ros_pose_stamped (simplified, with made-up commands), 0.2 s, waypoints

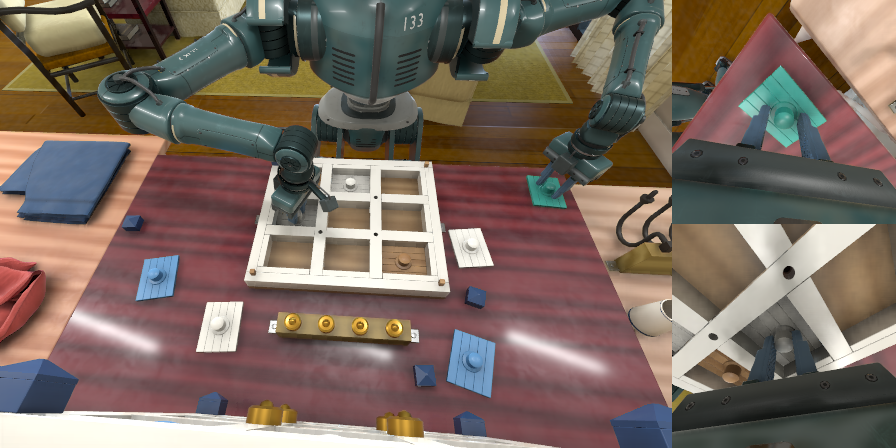R 351 -159 37, -6 -14 -99, 91 -41 0, 23. L 230 441 23, 0 0 -100, 86 52 0, 37. Base. Camera 732 -32 599, -54 -5 -84, -7 100 -2
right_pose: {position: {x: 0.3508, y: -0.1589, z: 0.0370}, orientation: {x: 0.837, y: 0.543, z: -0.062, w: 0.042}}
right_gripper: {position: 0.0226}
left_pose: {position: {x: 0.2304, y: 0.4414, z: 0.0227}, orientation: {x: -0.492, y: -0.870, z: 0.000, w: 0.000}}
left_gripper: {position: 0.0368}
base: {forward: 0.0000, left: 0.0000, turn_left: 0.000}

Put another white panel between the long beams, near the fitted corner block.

right_pose: {position: {x: 0.3512, y: -0.1588, z: 0.0370}, orientation: {x: 0.836, y: 0.544, z: -0.067, w: 0.043}}
right_gripper: {position: 0.0313}
left_pose: {position: {x: 0.2303, y: 0.4415, z: 0.0230}, orientation: {x: -0.491, y: -0.871, z: -0.001, w: 0.001}}
left_gripper: {position: 0.0018}
base: {forward: -0.0001, left: 0.0000, turn_left: 0.000}
